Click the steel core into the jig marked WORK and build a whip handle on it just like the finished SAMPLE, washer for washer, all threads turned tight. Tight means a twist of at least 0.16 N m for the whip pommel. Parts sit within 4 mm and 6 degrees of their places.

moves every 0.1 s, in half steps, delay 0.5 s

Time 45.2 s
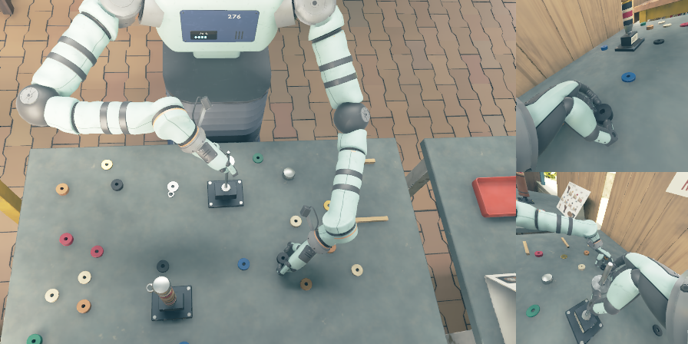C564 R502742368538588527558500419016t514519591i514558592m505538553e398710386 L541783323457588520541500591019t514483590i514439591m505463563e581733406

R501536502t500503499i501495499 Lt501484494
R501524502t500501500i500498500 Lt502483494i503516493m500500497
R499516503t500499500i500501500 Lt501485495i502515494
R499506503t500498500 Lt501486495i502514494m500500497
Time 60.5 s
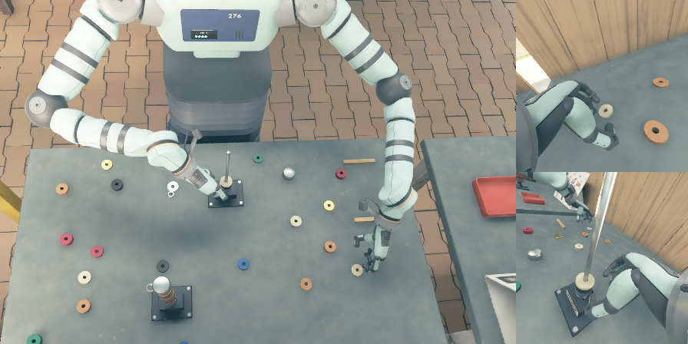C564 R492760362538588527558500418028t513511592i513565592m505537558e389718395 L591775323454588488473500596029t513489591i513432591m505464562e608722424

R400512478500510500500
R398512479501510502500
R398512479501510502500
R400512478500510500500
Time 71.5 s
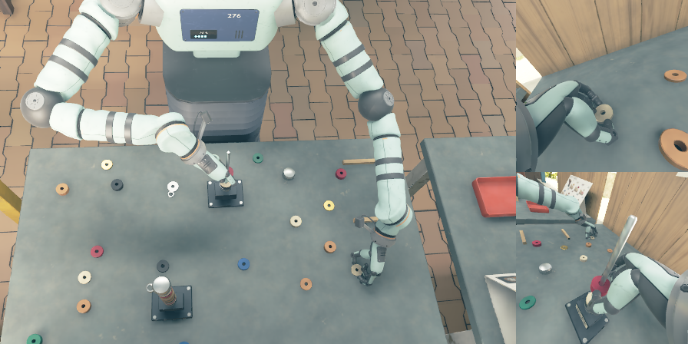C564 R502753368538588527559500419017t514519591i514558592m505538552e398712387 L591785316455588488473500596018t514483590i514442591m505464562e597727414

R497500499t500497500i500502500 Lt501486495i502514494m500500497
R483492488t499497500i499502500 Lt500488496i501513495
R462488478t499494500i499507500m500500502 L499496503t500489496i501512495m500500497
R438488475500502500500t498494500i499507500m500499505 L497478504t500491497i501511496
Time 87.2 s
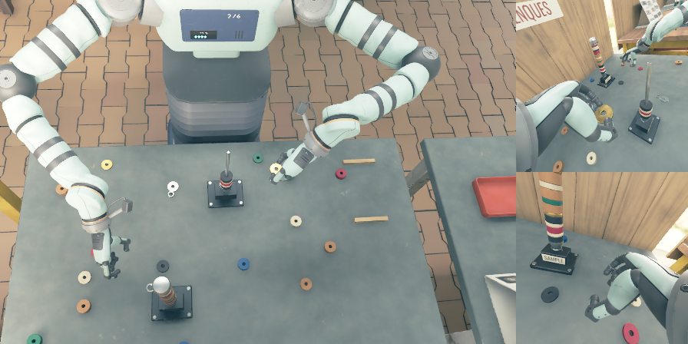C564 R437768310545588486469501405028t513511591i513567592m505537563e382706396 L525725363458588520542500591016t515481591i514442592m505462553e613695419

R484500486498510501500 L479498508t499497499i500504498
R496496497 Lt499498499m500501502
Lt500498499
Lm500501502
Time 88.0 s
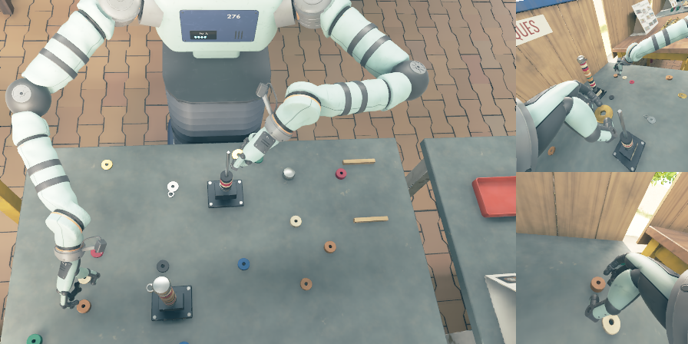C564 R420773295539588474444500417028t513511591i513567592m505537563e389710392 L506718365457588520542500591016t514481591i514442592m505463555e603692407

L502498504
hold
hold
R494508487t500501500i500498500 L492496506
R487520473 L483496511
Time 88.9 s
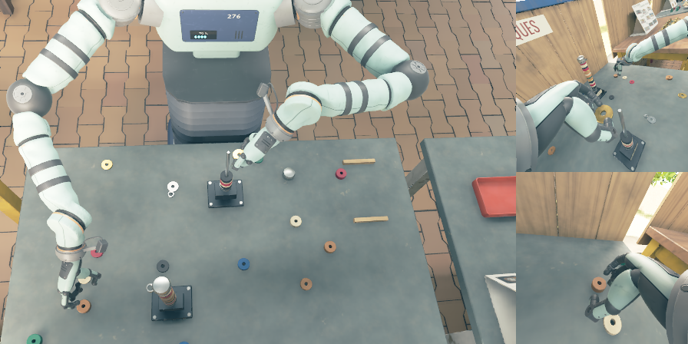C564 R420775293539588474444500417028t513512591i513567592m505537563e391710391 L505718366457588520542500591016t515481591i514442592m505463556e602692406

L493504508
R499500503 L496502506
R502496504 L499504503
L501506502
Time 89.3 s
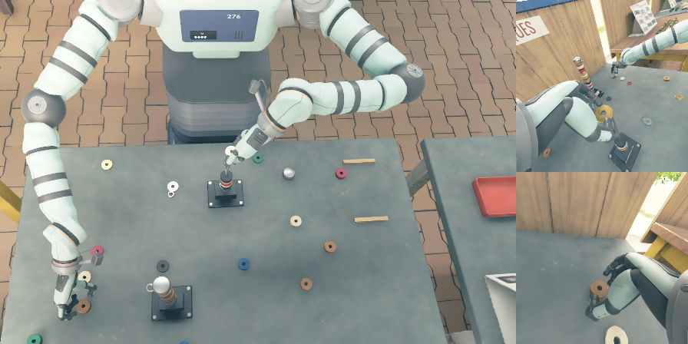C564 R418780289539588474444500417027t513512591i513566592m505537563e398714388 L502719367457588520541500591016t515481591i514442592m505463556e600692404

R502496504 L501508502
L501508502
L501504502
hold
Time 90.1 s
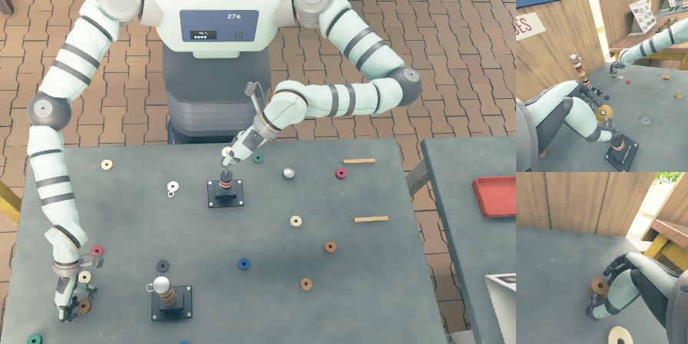C564 R418782289539588473444500417027t513512591i513566592m505537563e399716387 L500722368457588520542500591016t515481591i514442592m505463556e599694404

R503494505
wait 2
R500496504
hold
R499498503 L502508504
R499504503 L502528504
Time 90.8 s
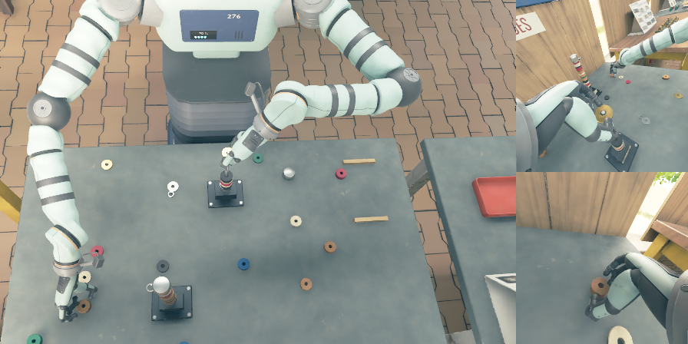C564 R418782289539588473444500417027t513512591i513566592m505537563e399716388 L500722368457588520542500591016t515481591i514442592m505463556e599694404

R502506504t500505500i500495500 L501550502
L501570502
Ri500495500 L499580503
Ri501495500 L499580503
L502568504
Rt500502500i500499500 L502550504
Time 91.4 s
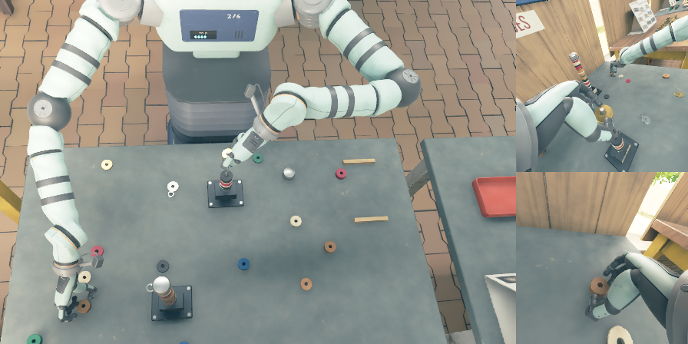C564 R418783289539588473444500417025t513513591i513565592m505537563e399716387 L501729368457588520542500591016t515481591i514442592m505463556e600699404

Rt501504498i501494497m500500499 L499534503t500499499i500502499
Rt501512496i502487494m500500497 L499522503t499500500i500501500
Rt501516494i503483491 L501512502t500501500i500499500
Rt501514495i503486493m500500497 L501504502t500502500i500498500
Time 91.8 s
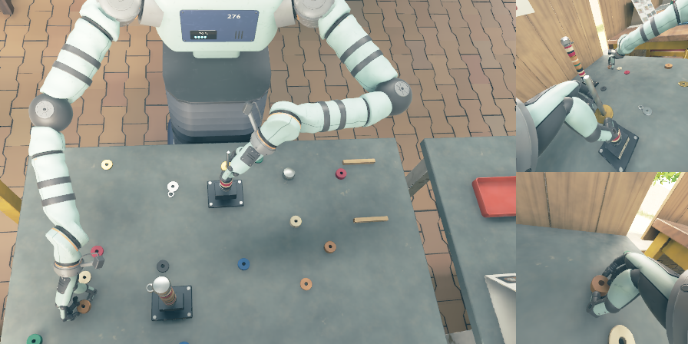C564 R418784289539588473444500417019t513517591i514559592m505537563e399716387 L500744368457588520542500591016t515481591i514442592m505463556e599710407

Rt502515495i503485494m500500497 L513496496t500503500i500497500
Rt501514495 L533488486t499504500i499496500
Rt501512496i501486495m500500497 L551490490500504500500t498507500i499492500m500500502
Rt501511496i501487495 L561500506500514500500m500500504
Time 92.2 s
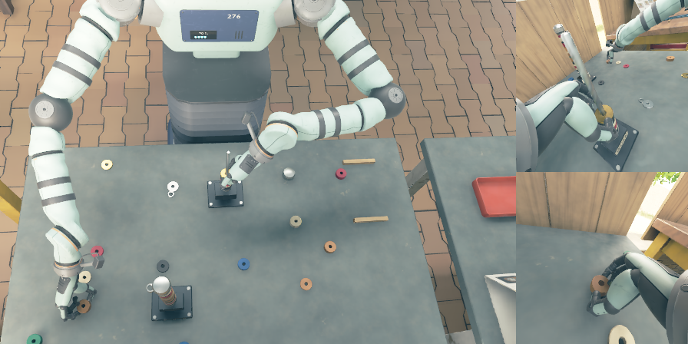C564 R418784289539588473444500417017t514518590i514557591m505537561e399716387 L500752368457588520542500591016t515481591i514442592m505463556e598715408

R500484504t501509496i501489495m500500497 L559516529500524500500t499503500m500500505
R500464504t501508497i502490496 L548532552500532500500
R508444512500496500500t500506497i501491496m500500498 L539542565500536500500t500500499
R520432522500492500500t500506498i501492497m500501498 L537546569500536500500m500500501
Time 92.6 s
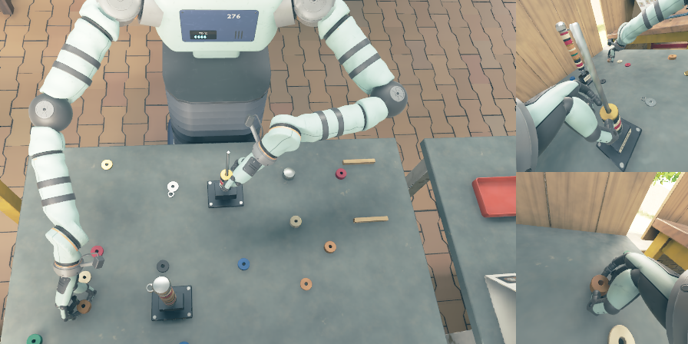C564 R418784289539588473444500417016t514518591i515558592m505537557e399716387 L507751366458588520543500590023t514486591i514437592m505464557e603712411

R536432536500484500500t500505498e460456513 L537546569500538500500m500500501
R554438554502476499500i501493497 L537546569502538499500
R564442562502470499500t500504498 L534544568502538499500
R568442565502468499500 L533542566502536499500
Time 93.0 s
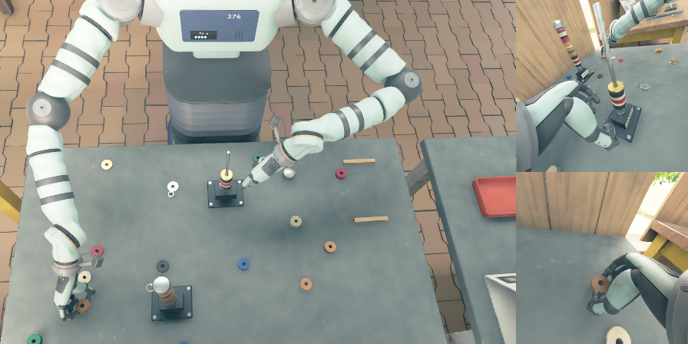C564 R418779289539588473444500417016t514518591i514558592m505537555e395713388 L517756374462588527559500581029t513489591i513433592m505464561e611710420

R569442566502468499500 L528536557500530500500
R569444566502468499500 L521526543500524500500
R569444566502468499500 L513516527502516499500
R569442566501468497500 L506506513
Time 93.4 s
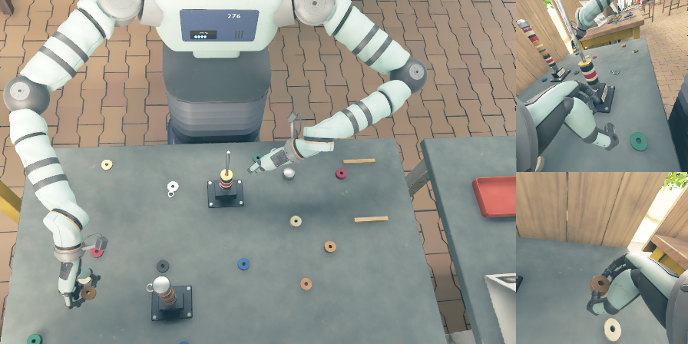C564 R427765298542588479455499410017t514518591i514558592m505538553e386704393 L525767389471589536579500562028t513489590i513433592m505464562e615712428

R568444565502468499500e495464503
R568442565502466499500
R569442566502466499500
R571442565502468499500
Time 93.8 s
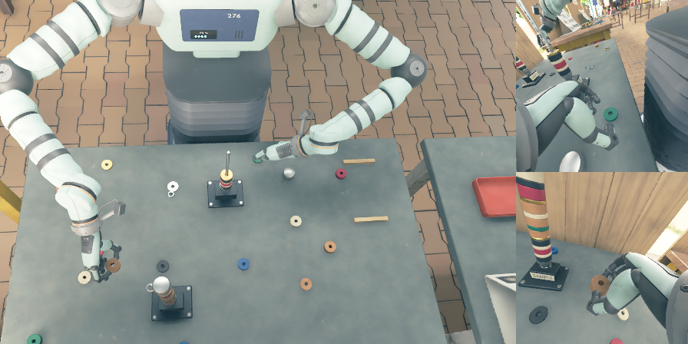C564 R442753312545589489477499403017t514518591i514558592m505538553e380697396 L531774400479589541590501544028t513489590i513433592m505464562e617714433

R570444564502468499500
R568444565502468499500
R569442566502468499500
R571442565502468499500
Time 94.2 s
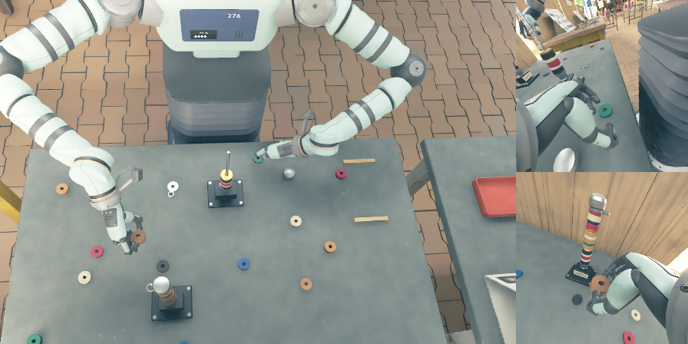C564 R456742326547589500501499400017t514518591i514558592m505538553e379690397 L531775400480588542590500543028t513489590i513433592m505464562e617714433

R571444565500468500500
R571446565500468500500
R569456562502470499500
R564474557502474499500
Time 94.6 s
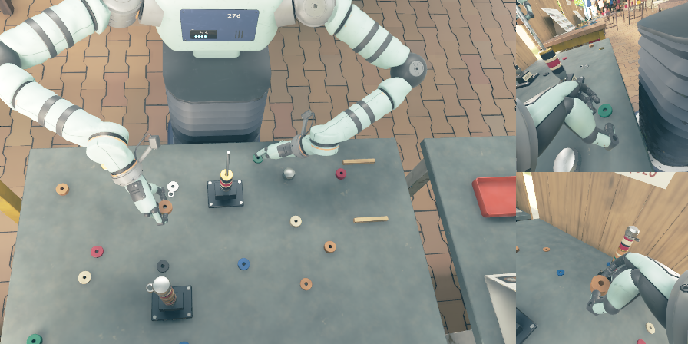C564 R471730340545588511524500403017t514518591i514558592m505538553e381684395 L531775400480588542590500543028t513489590i513433592m505464562e617714433

R552488546501480497500
R537496533499484498500
R522498522500490500500
R508498512
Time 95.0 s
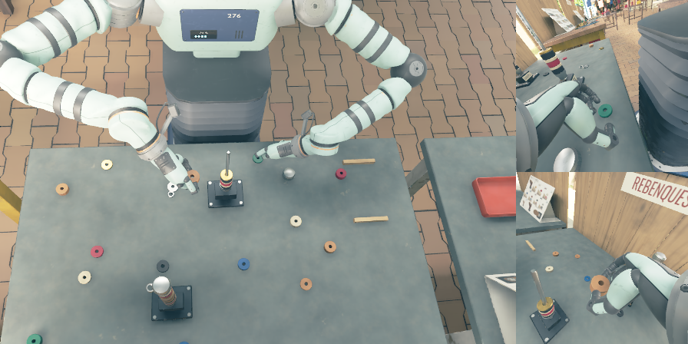C564 R486719355541589521546500411017t514518591i514558592m505538553e388680390 L531775400480588542590500543028t513489590i513433592m505464562e617714433

hold
hold
hold
hold
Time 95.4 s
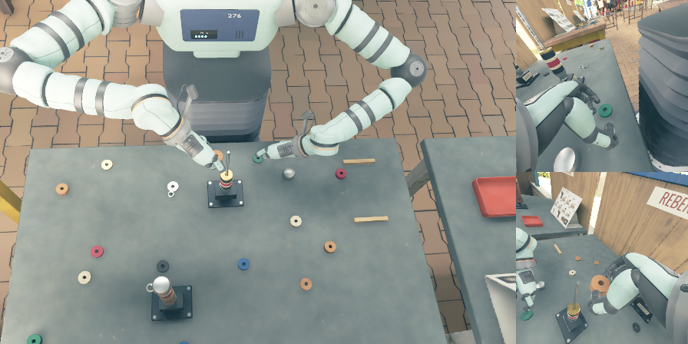C564 R496717363538589527558500418017t514518591i514558592m505538553e393680386 L531775400480588542590500543028t513489590i513433592m505464562e617714433

hold
R498498501
hold
Rt498504498
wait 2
R506496508 L481508498t500499500i500501500
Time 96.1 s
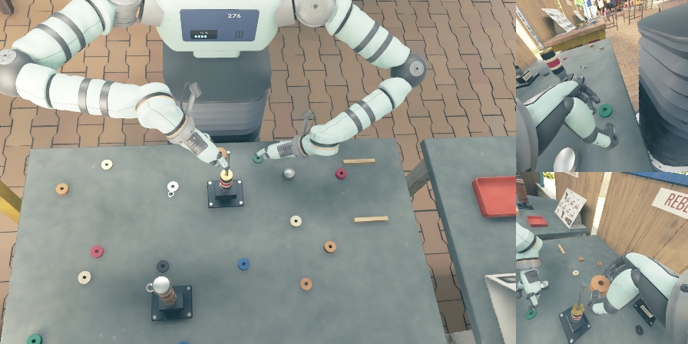C564 R497717364538588527558500419017t514518591i514558592m505538553e393680386 L531775400480588542590500543028t513489590i513433592m505464562e617714433

R513496513t500504498 L465520493t500496500i500504499m500500499
R517498516i501492497e516492492 L465524493t500499500i500502500m500499500
R517500516 L473526495t500495499i500505499m500500499
R513502513 L483524497t500501500i500499500m500500501
R510504511 L493520499t500501500
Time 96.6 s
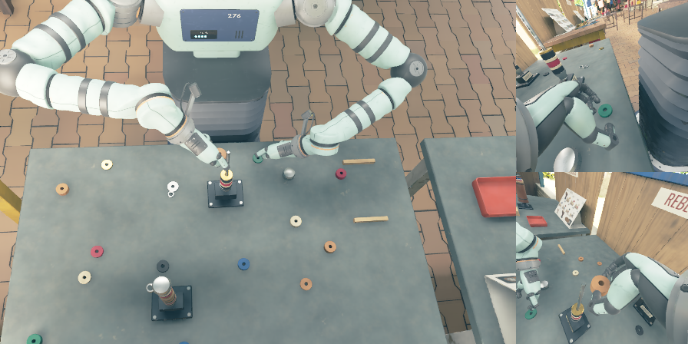C564 R497717364538588527558500419017t513519591i514558592m505538553e394680386 L531775400480588542590500543028t513489590i513433592m505464562e616716432

R506504508 L496510502
R503502505 L499502503
R500504504
R499508503
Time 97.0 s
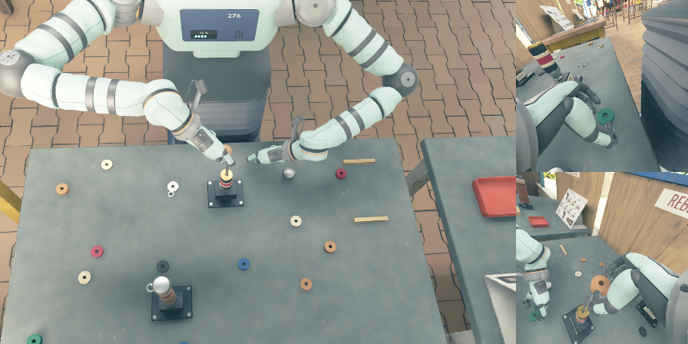C564 R501717367538588527558500419017t513519591i514558592m505538553e397679385 L524781399480588543590500543023t513486590i513436591m505463562e611722428

R499508503
R499508503
hold
hold
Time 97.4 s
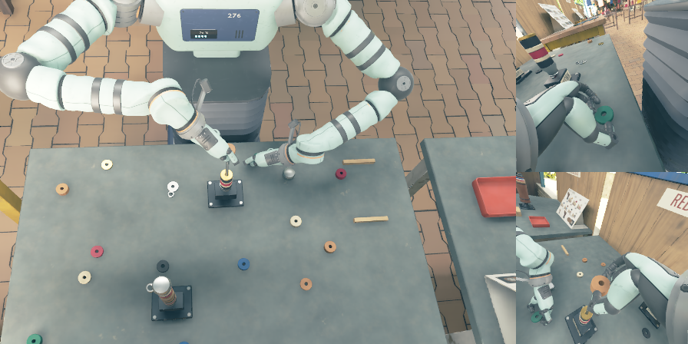C564 R502719368538588527558500419017t513519591i514558592m505538553e397680384 L524784398480588542590500543026t513487590i513434591m505463563e611723428

hold
hold
hold
hold
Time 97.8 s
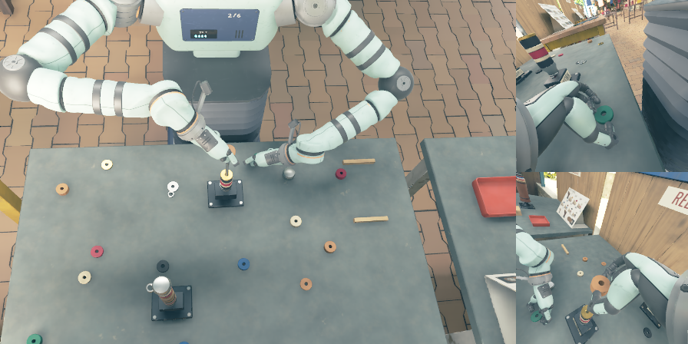C564 R502721368538588527558500419017t513519591i514558592m505538553e397681384 L524784398480588542590500543026t513487590i513434591m505463563e611723428

L498496501
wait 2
R499518503 L499504503
R499540503 L498510505t500498500i500502500
R498560501 Lt501496500i501505500
R498576501 L499502503
R499578503 Lt500496500i500504500
R498572501 Li500504500
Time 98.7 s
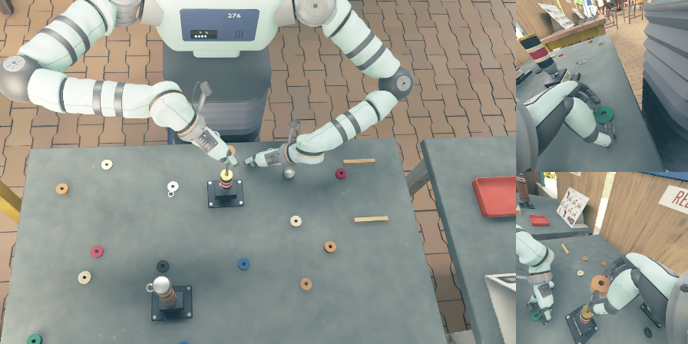C564 R502721368538588527558500419017t513519591i514558592m505538553e397682384 L524784398480588542590500543026t513487590i513434591m505463563e611723428

R498556501 Li500504501
R499540503t500504499i501494498 Lt499499500i500503500
R501526502t500501499i500498499 Lt500491498i502509497m500500498
R500516500t500499500i500501500 Lt501484495i503515493m500500497
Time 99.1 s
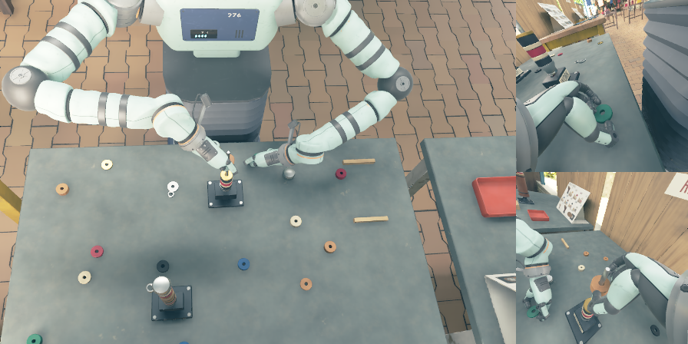C564 R502736368538588528558500419017t513519591i514558592m505538553e398693383 L524785399480588542590500543022t514485590i514438591m505463563e610723428

R498508501t500498500i500501500 Lt501482495i503515493
R496500500t500498500i500502500 Li503516493m500500497
R480490487t499497500i499502500 Li502515494m500500497
R458486474t499494500i499507499m500500501 Lt501485495i501513495
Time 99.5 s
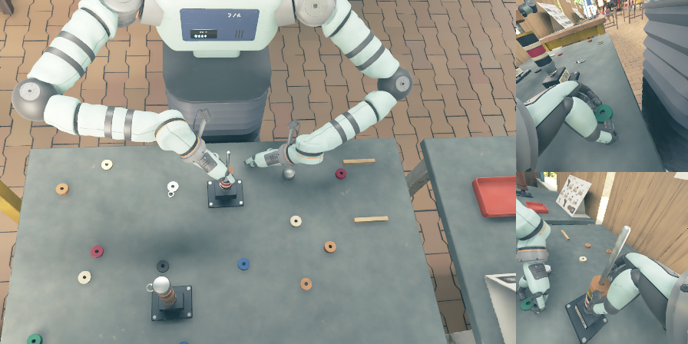C564 R502748368538588528558500419017t513519591i514558592m505538553e398701384 L524785399480588542590500543019t514484590i514442591m505463563e610724429

R431490469499504498500t499494500i499508500m500499505 Lt500488496i499511495m500500497
R409496469499510498500i499506499m500498506 L499498503t500490497i500510496
R397508477500514500500t500499500m500499506 L497480504t500492497i500509497m500500497
R394520488501518502500m500500505 L498460501t500493497i501508497
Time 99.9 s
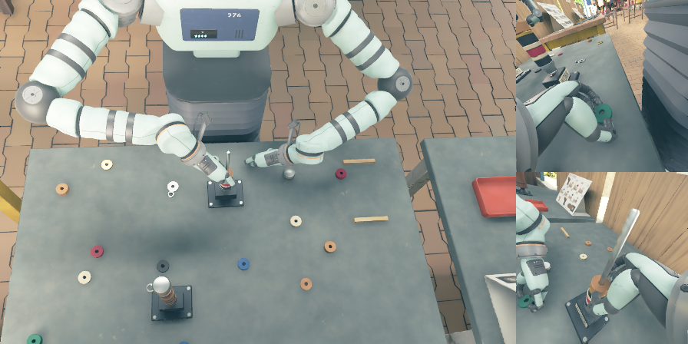C564 R500749367538588527558500419020t513516591i514560592m505538553e397701385 L524785399480588542590500543015t515481590i518444591m505463558e610723428

R393524491501520502500 L497438495500496500500t500497498i501504499m500500498
R394524493500520500500 L496424487500492500500t500498498i501503499m500499498
R393524495500520500500m500500501 L494414474500484500500t500499499i500502500m500499500
R392526498500520500500m500500501 L488408463501476502500i500503499m500500502
